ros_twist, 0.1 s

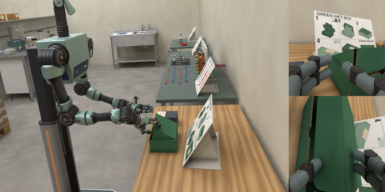R 541 -71 910, 54 57 -62, 75 1 66, 47, tips 0 -32 145, 12 31 147, -12 33 147. L 487 179 921, 89 -45 -2, -45 -89 6, 14, tips 0 16 145, 12 -15 147, -12 -15 146. Base. Camera 733 -1478 1599, -16 93 -32, 99 14 -7

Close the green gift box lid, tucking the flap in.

right_twist: {linear: {x: -0.033, y: 0.001, z: -0.028}, angular: {x: 0.02, y: 0.68, z: 0.00}}
right_gripper: {position: 0.046}
right_thumb: {thumb_x: 0.000, thumb_y: 0.000, thumb_z: 0.000}
right_index: {index_x: 0.000, index_y: 0.000, index_z: 0.000}
right_middle: {middle_x: 0.000, middle_y: -0.011, middle_z: -0.005}
left_twist: {linear: {x: 0.000, y: 0.000, z: 0.000}, angular: {x: 0.00, y: 0.00, z: 0.00}}
left_gripper: {position: 0.014}
left_thumb: {thumb_x: 0.000, thumb_y: 0.000, thumb_z: 0.000}
left_index: {index_x: 0.000, index_y: 0.000, index_z: 0.000}
left_middle: {middle_x: 0.000, middle_y: 0.000, middle_z: 0.000}
cmd_vel: {linear: {x: 0.000, y: 0.000}, angular: {z: 0.00}}
